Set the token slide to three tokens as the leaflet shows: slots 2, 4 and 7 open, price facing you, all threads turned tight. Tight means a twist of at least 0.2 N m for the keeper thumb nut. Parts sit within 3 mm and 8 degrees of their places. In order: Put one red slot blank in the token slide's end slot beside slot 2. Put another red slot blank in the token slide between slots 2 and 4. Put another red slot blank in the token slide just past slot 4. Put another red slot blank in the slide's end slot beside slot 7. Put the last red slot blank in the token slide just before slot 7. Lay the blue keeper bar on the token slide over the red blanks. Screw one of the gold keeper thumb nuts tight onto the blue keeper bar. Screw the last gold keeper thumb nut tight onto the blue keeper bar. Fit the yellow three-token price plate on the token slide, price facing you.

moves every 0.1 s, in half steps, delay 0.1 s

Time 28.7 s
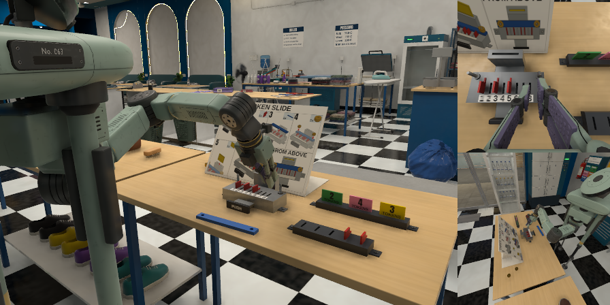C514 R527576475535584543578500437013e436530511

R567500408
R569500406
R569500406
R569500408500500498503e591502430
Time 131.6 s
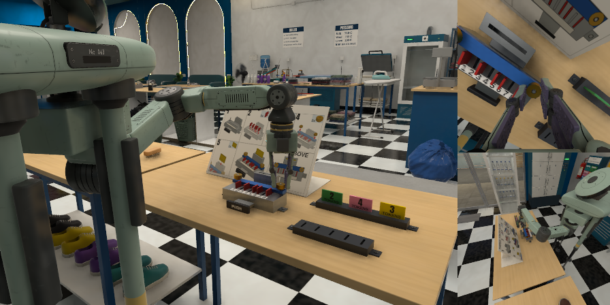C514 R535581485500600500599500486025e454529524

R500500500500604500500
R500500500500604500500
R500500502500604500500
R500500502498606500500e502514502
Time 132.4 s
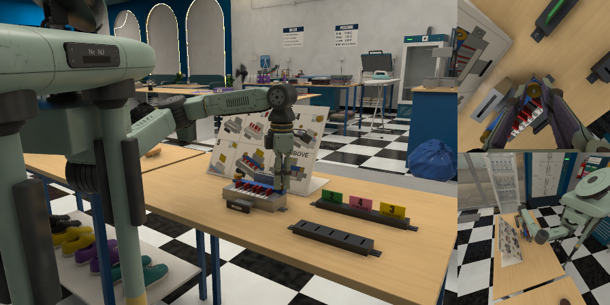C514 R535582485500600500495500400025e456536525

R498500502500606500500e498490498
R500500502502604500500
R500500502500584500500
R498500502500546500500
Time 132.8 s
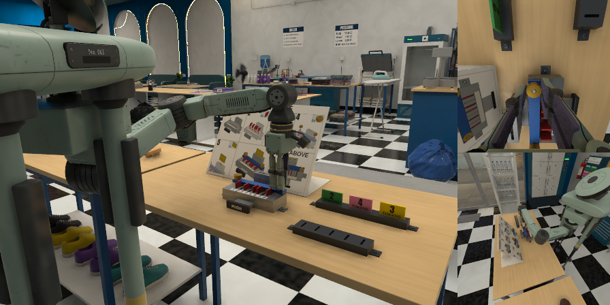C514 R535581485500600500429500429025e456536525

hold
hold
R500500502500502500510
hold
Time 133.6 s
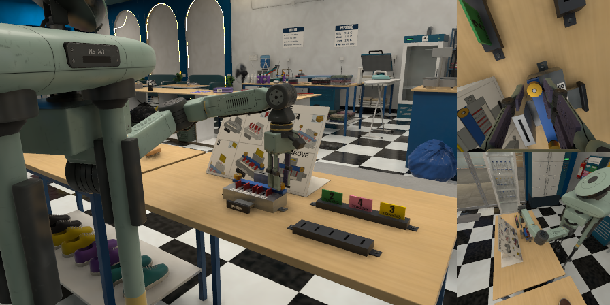C514 R535581486500600500416500445035e456537526

hold
R500486498
R502472498500498500500
R511462493498492500500
R521464488496484498504
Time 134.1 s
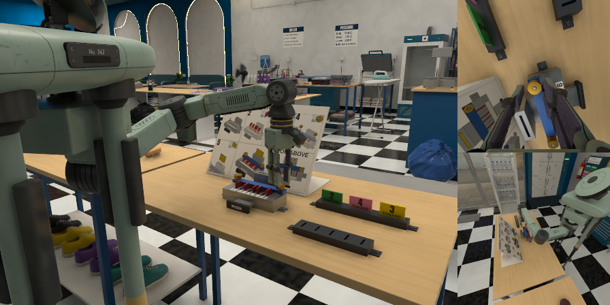C514 R536578485500600500417500444035e456536525

R534474480493474495500
R544488475491466493505
R549498473491464491500
R551502472493464491500
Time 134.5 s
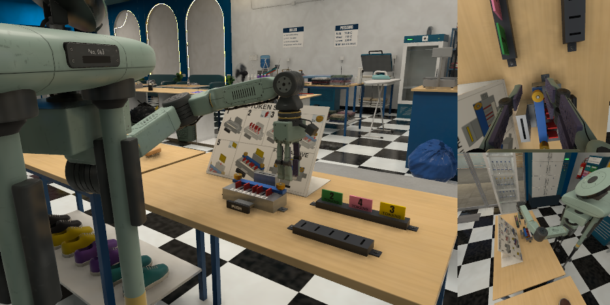C514 R543573481504600495430499429041e460533522

R551500472493462489503
R551500470493462489505
R549500473495464488500
R551500472495464488503
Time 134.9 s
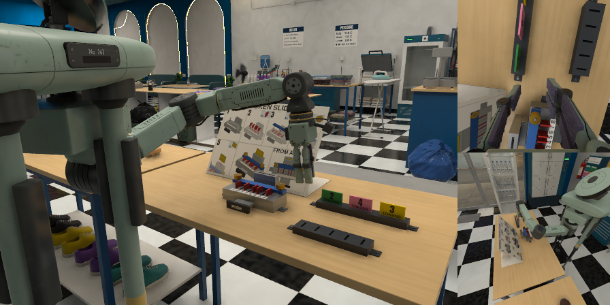C514 R554573475513599492451500413046e466533519

R549500473495464488500
R551498472497462486500
R551498472497462486500
R551500472499464486505
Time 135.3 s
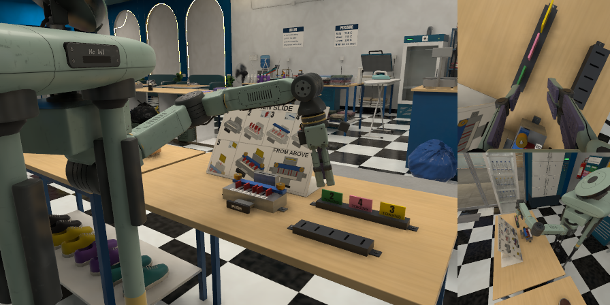C514 R564573469523597494476500403049e471531515

R550500475499464486500
R549500473499464486504
R549498473501462486500
R551500472503462488500
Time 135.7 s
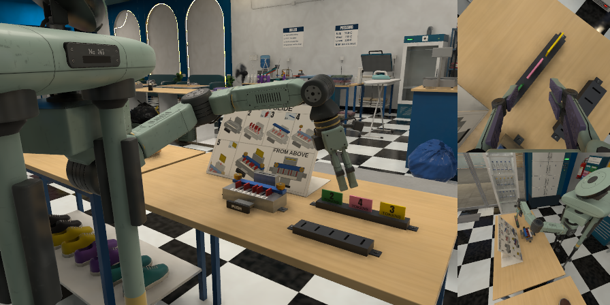C514 R575573464532595500502500400056e477529509

R550500475503464488503
R550500475503464488505
R550498475503464488500
R549498473505464487503
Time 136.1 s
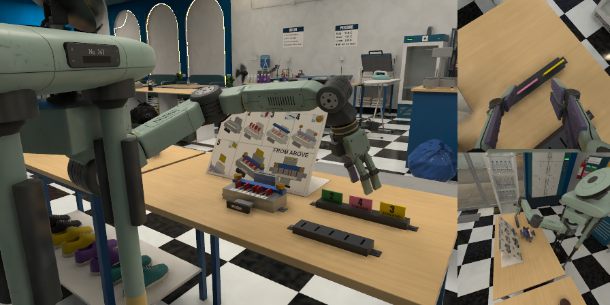C514 R585573458538592512529500404061e485527500

R550500475507462487500
R550500475507462487500
R544504477507464489500
R538508480507464489500
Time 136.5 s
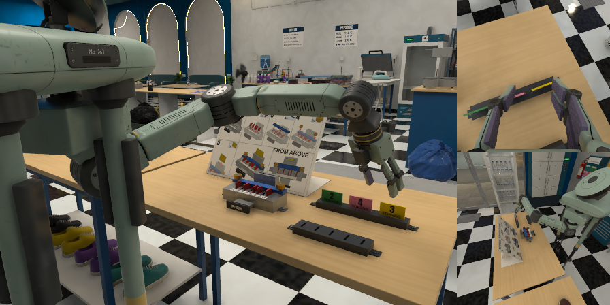C514 R596573453541588526553500415064e494526487

R529516485507466489500
R517520490509468491503
R506524497507472493500
R502522498505478493500
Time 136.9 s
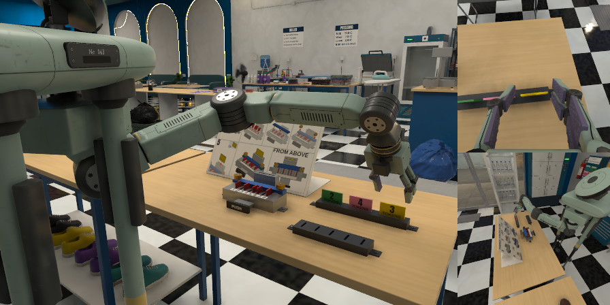C514 R601577450538583540572500431067e500528475

R500514502504486496500
R500506500
hold
hold
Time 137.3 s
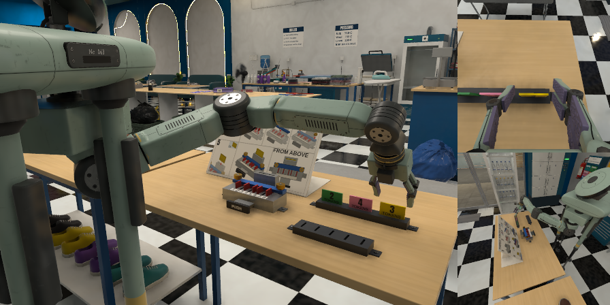C514 R601579450536582545578499438067e502529471

R500510500
R500520500
R500534500
R500538500
R500536498500502502500
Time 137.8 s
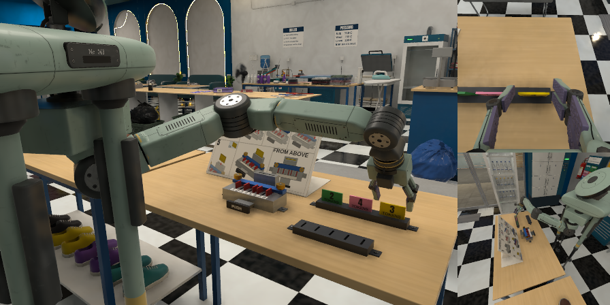C514 R601583450537582545578499437067e503531472

R498528498
R500514498
hold
R500500500
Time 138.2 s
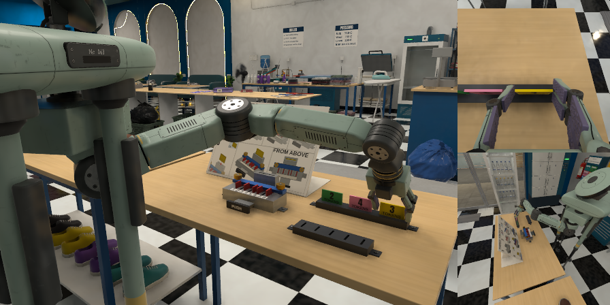C514 R601589450536582545577500437067e503534472

R500500500500500500460
R500500500500500500460
R500500500500500500460
R500500500500500500460
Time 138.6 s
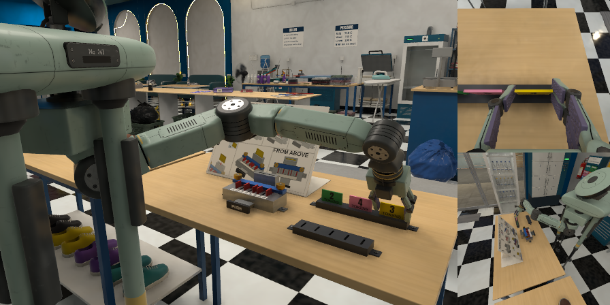C514 R601589450536582545577500437060e503534472

R500500500500500500490
R500500500500500500490
R500500500500500500490
hold
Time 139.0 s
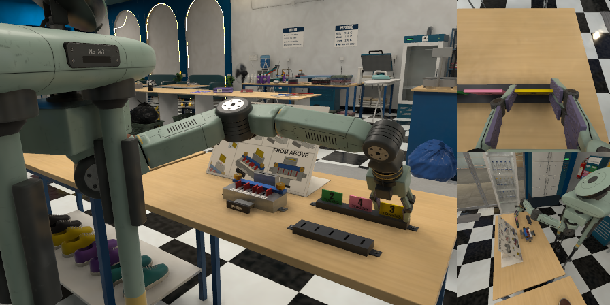C514 R601589450536582545577500437059e503534472

hold
hold
R500488500
R500470500
R500446500
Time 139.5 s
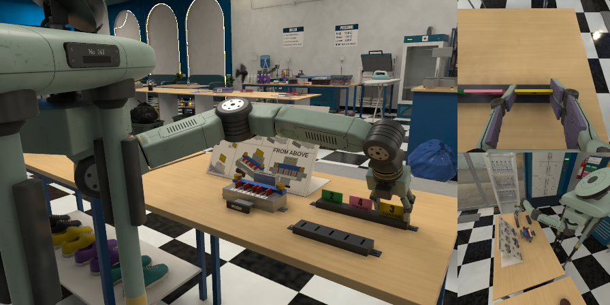C514 R601589450536582545577500437058e503533472

R498426500
R492420505
R483426512
R463450530e472472543
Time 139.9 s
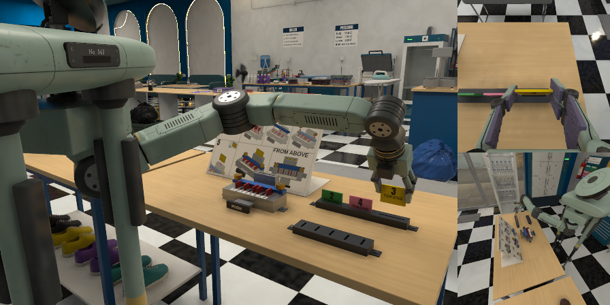C514 R600574450536582545577500437058e501527471

R441474547e466492576
R424490560e452494596
R414498565e444494596
R414500565e442506595
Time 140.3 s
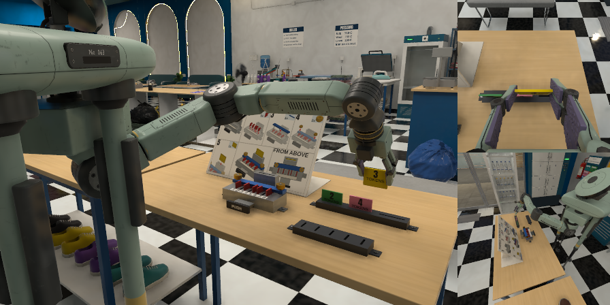C514 R589567459537581545577500436058e494523485

R412502566e439512589
R413502568
R414502565
R412502566
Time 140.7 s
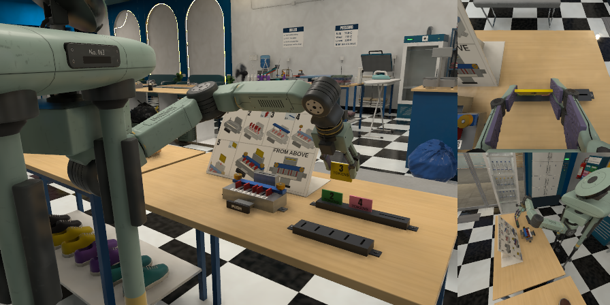C514 R574567470537581545577500436058e480524504

R414502565
R413502568
R414502565
R412502566
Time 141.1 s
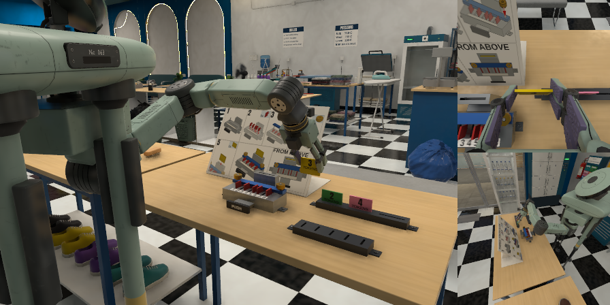C514 R553567486537581545577500436058e462523517

R414502563e402512545
R416502563e404518538
R424502558
R444504542
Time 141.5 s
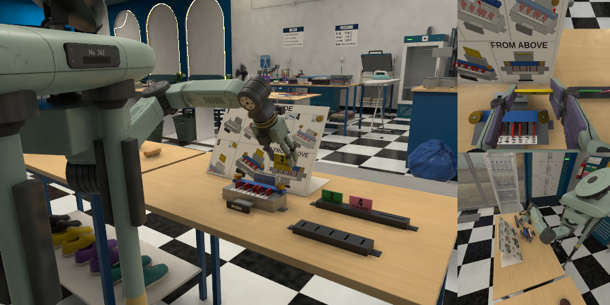C514 R536567499537581545577500436058e442525526

R463510528
R481516514
R491520507
R498514502
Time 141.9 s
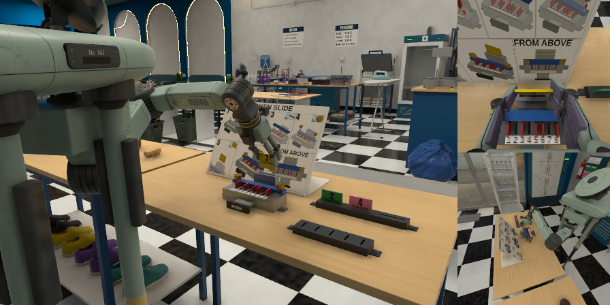C514 R527569505536582545577500437058e431527529

hold
hold
R500500500
hold
R498506498
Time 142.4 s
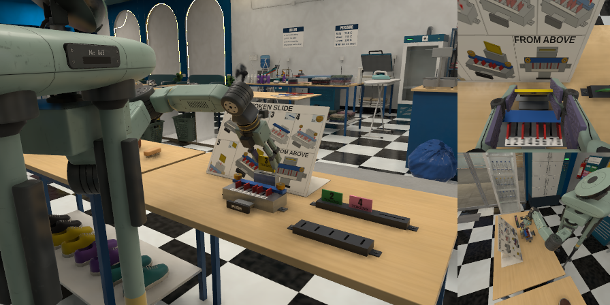C514 R527570506536582545577500437058e431528530

R498512498
R498516498
R500516498498500500500
R500516500
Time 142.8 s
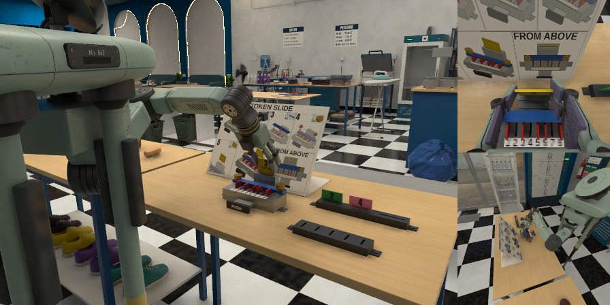C514 R526573505536582545577500437058e431529530

R500516500
R500510500
hold
hold
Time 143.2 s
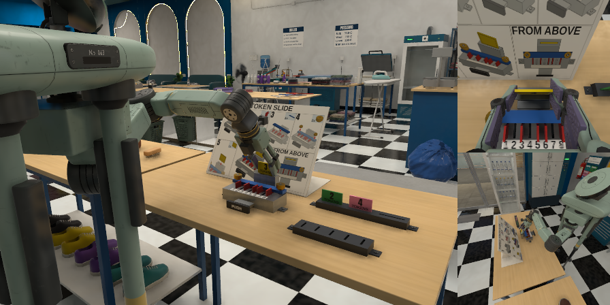C514 R526575505536582544577500437058e431530530

R500500500500500500515
hold
hold
hold
hold
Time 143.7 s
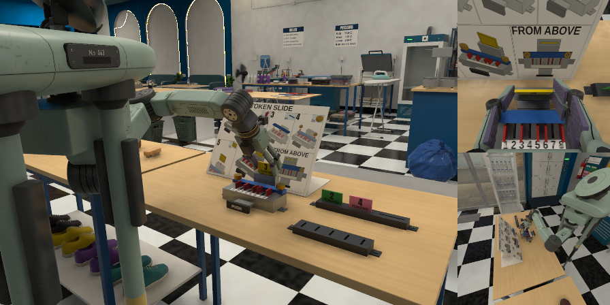C514 R526575505536582544577500437068e431530530

hold
hold
hold
hold
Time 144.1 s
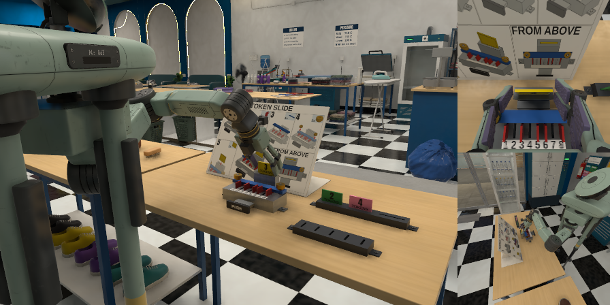C514 R526575505536582544577500437074e431530530

hold
R498490496
R493476493
R484456482
R475442470500500500510
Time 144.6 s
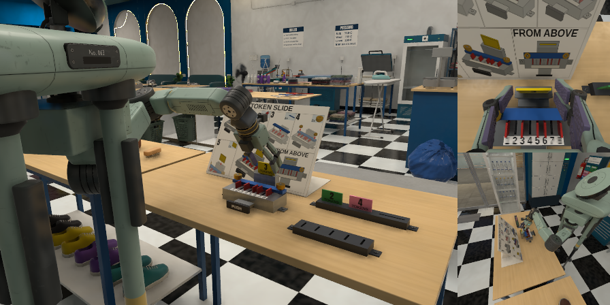C514 R525572504536582544577500437074e430529530

R463438456
R454442445500500500518
R449450437
R453458441500500502508e505472487
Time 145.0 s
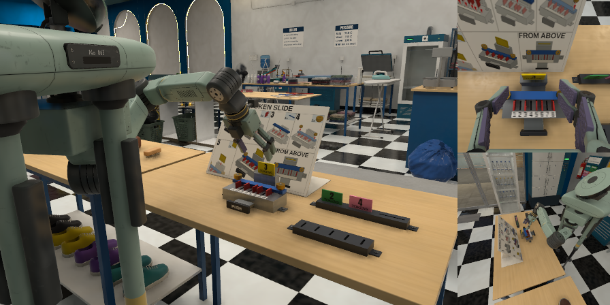C514 R517560494537582544577499436091e428522528

R465472455
R479484472
R489494489
hold
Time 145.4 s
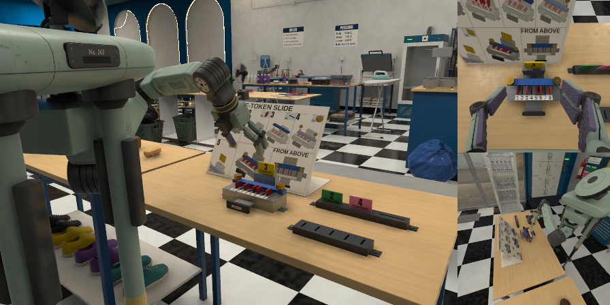C514 R511554486536582544577500436095e429518526

R500500500
hold
hold
hold
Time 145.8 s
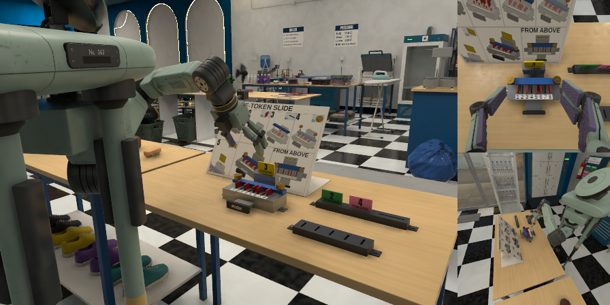C514 R511554486536582544577500437095e429517525

hold
hold
hold
hold
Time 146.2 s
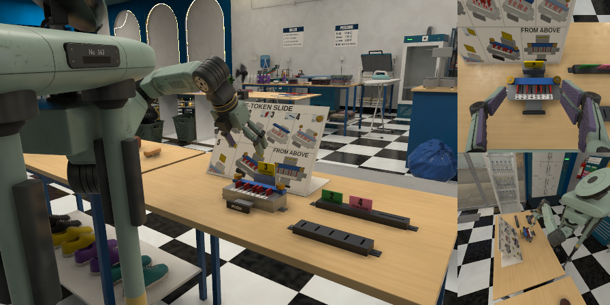C514 R511554486536582544577500437095e429517525

done
